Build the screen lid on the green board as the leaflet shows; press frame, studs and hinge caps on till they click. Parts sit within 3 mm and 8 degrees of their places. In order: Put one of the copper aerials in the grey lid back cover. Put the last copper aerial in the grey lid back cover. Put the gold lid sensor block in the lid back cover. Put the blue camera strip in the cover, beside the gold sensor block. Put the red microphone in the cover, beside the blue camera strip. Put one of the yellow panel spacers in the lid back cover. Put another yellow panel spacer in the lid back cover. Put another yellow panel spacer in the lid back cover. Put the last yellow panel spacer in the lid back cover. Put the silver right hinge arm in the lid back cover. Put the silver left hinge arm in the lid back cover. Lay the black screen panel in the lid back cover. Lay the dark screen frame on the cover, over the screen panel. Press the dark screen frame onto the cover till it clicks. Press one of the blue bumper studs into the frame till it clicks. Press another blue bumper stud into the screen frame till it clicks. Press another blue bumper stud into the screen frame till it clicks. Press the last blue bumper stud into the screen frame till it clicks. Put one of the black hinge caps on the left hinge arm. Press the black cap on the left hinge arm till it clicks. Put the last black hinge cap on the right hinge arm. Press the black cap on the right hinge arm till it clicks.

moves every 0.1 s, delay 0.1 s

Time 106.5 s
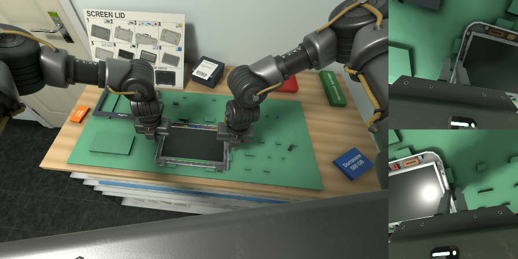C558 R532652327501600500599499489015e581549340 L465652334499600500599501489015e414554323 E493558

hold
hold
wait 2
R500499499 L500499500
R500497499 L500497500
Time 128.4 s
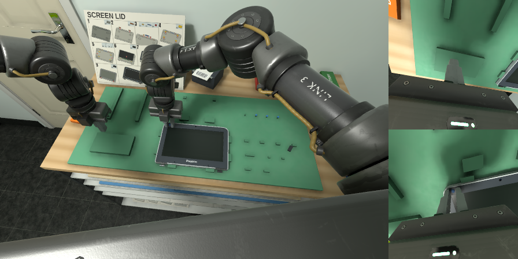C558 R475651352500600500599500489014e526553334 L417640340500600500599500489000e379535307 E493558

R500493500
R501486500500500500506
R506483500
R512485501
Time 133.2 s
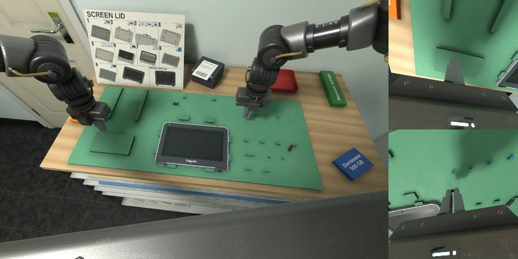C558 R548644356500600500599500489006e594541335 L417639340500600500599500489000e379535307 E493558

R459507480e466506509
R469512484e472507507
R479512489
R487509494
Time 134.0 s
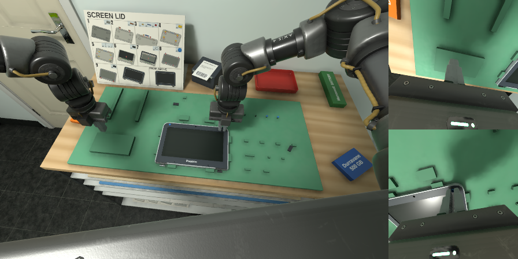C558 R527649346500600500599500489006e577546340 L417640340500600500599500489000e379535307 E493558

hold
R501501499
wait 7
R500501500
R500502500
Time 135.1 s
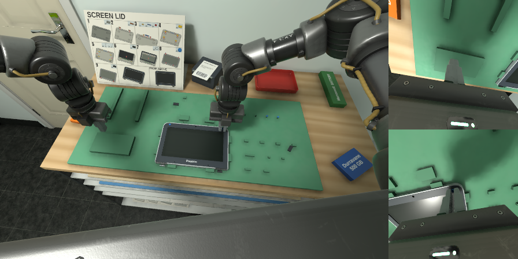C558 R527650346500600500599500489006e577546340 L417640340500600500599500489000e379535307 E493558

R500503500
R500503500
hold
R500500500
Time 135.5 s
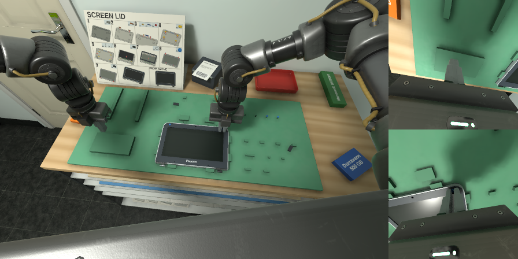C558 R527651346500600500599500489006e577547340 L417640340500600500599500489000e379535307 E493558

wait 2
R500502500
R500504500
R500504500
R500506500
L500500501
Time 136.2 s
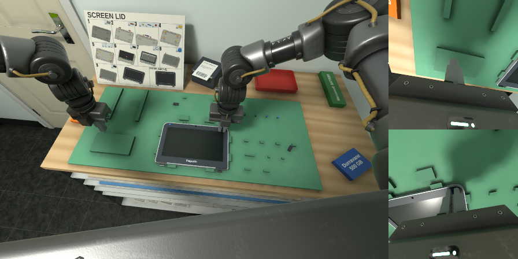C558 R527651346500600501599500489006e577548341 L417640340500600500599500489000e379535308 E493558

R500506500
R500506500
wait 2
R500503500
R500500500499500500510
R500500500499500500508
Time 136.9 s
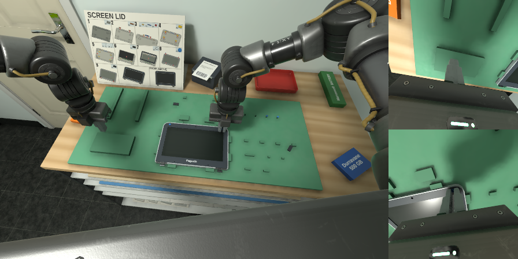C558 R527651346500600501599500489006e577548341 L417640340500600500599500489000e379535308 E493558

hold
hold
hold
hold
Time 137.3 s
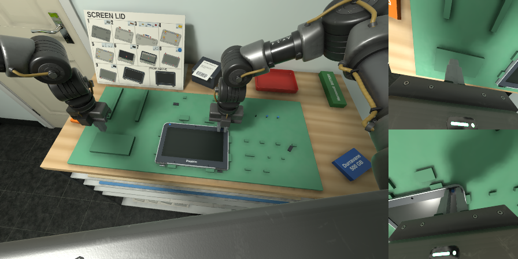C558 R527651346500600500599500489014e577548340 L417640340500600500599500489000e379535307 E493558

R500493500
R501487500500500500506
R504485501
R508487502
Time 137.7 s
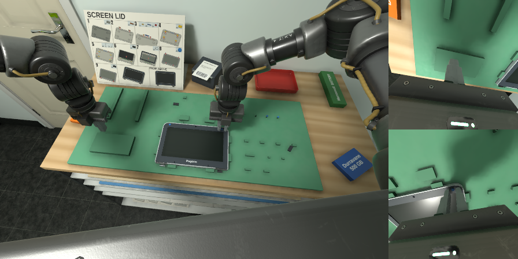C558 R527648346500600500599500489014e578546340 L417640340500600500599500489000e379535307 E493558

R517491506
R527495509
R537498513
R545499516e535495490
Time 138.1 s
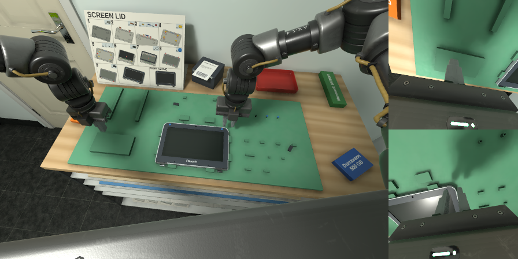C558 R534644348500600500599500489020e585543339 L417640340500600500599500489000e379535307 E493558

R551500518e539495487
R553500518e539496485
R553500518e534498485
R548500518
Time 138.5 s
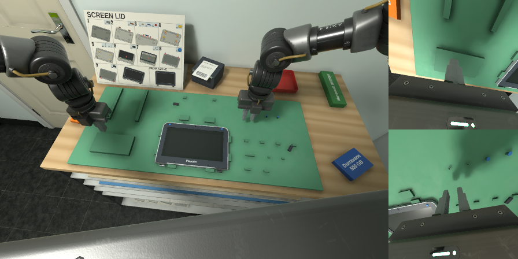C558 R555644355500600500599500489020e600541333 L417640340500600500599500489000e379535307 E493558

R539506514e526509488
R531511511e519515491
R521511507
R513508504
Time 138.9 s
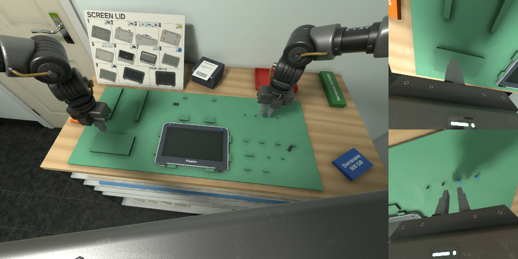C558 R572646362500600500599500489020e611544328 L417640340500600500599500489000e379535307 E493558

R505503502
R501501500
R500500500
hold
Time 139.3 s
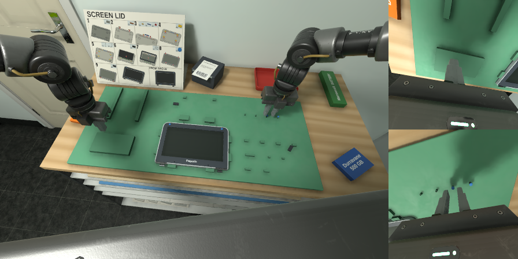C558 R575648363500600500599500489020e612545327 L417639340500600500599500489000e379535307 E493558

R500501500
R500505500
R500509500
R500509500
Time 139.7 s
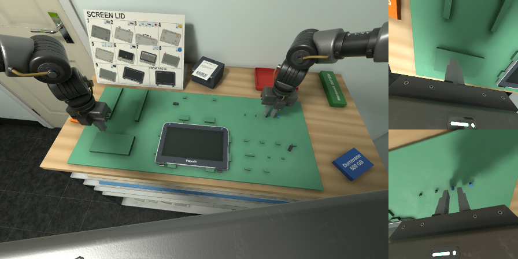C558 R575650363500600500599500489020e612546328 L417639340500600500599500489000e379535307 E493558

R500506500
hold
hold
R500500500500500501480
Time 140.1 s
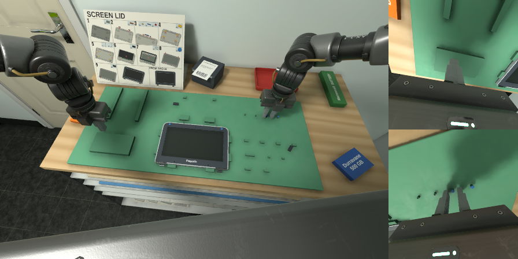C558 R576652363500600500599500489020e611547328 L417639340500600500599500489000e379535307 E493558

hold
R500500500
hold
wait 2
R500493499
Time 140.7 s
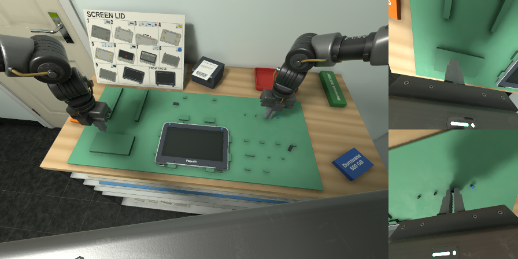C558 R575652363499600500599500489006e612548328 L417639340500600500599500489000e379535307 E493558

R499486499
R496484498
R491486495
R483489490
